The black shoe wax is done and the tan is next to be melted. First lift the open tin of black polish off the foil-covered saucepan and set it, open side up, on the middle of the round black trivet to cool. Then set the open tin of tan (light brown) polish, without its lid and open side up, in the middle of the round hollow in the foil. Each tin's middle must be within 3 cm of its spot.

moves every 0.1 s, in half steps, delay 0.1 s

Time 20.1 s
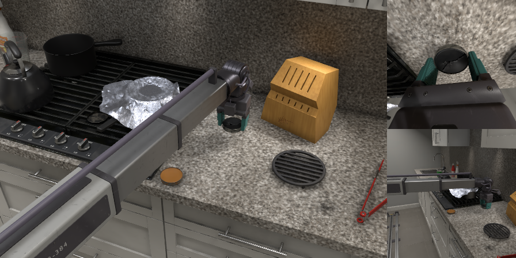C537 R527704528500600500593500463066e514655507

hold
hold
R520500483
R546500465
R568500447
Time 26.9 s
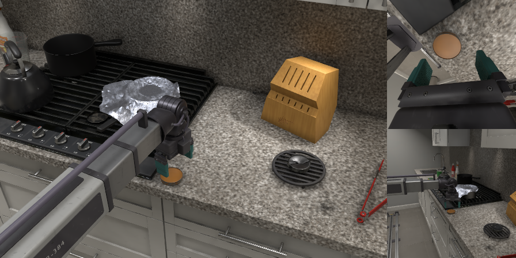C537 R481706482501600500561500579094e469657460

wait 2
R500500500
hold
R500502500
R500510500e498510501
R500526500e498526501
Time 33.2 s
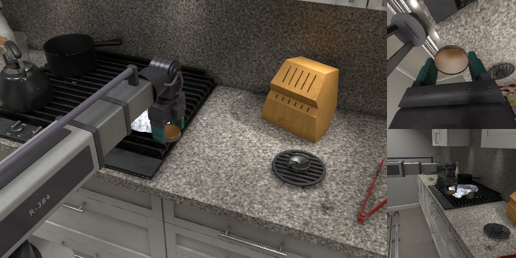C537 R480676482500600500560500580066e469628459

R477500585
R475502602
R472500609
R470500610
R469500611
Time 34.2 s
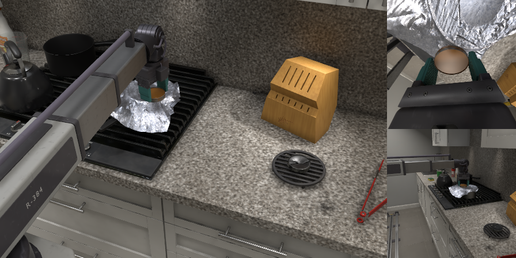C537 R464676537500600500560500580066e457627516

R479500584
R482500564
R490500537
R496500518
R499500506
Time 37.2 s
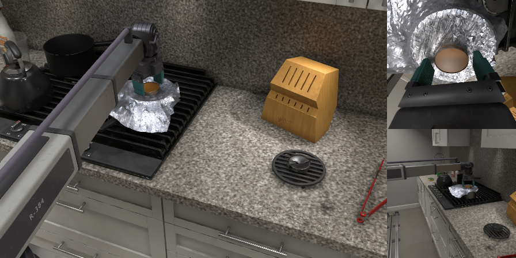C537 R459683555500600500560500580083e454635530

R500446500e500456500
R500440500e500456500
R500442500e500456500
R500442500e500456500
R500444500e500456500
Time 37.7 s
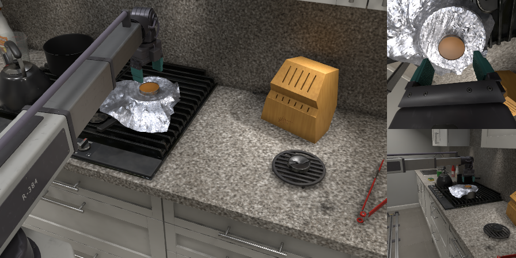C537 R459670555500600500560500580083e454621530

R500444500e500456500
R500444500e500456500
R500452500e500456500
R500466500e500466500
hold
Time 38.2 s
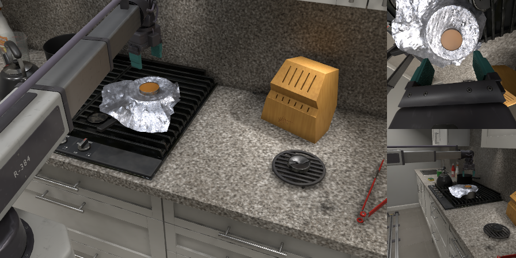C537 R459659555500600500560500580083e454611530

hold
hold
hold
hold
hold
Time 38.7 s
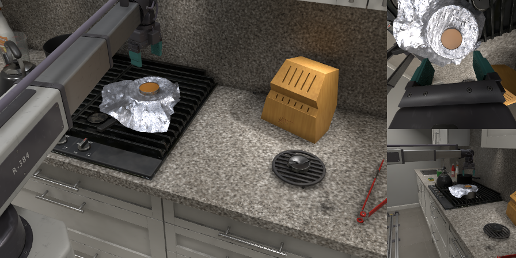C537 R459658555500600500560500580083e454609530

hold
hold
hold
hold
hold
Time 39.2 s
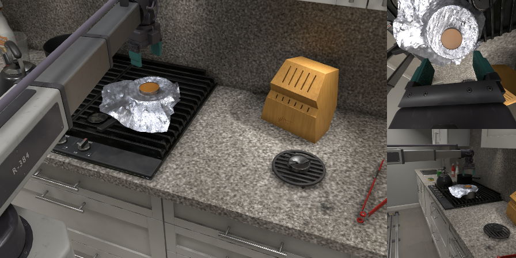C537 R459658555500600500560500580083e454609530

done
